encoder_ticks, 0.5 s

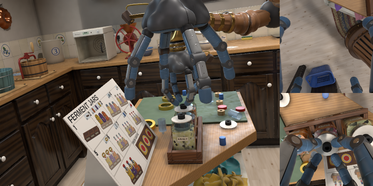R joints -2 4 -2 97 1 -100 -2, 565 -201 172, -1 2 -100, 99 11 0, 37, tips 0 -28 179, 28 0 179, 0 28 179, -28 0 179. L joints -12 27 10 89 -5 -116 90, 711 192 345, 0 0 -100, 0 -100 0, 195, tips 0 110 179, 110 0 179, 0 -110 179, -110 0 179. Torso joints 690. Base. Camera 912 736 491, -19 -94 -26, -96 24 -14
2027,2090,2020,3148,2061,906,2026,37,0,-28,179,28,0,179,0,28,179,-28,0,179,1913,2357,2165,3061,1988,733,3077,195,0,110,179,110,0,179,0,-110,179,-110,0,179,690,0,0,2048

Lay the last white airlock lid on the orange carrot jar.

2030,2028,2023,3242,2034,855,2071,37,0,-29,179,28,0,179,0,29,179,-28,0,179,1913,2357,2165,3062,1988,732,3077,195,0,110,179,110,0,179,0,-110,179,-110,0,179,690,0,0,2048
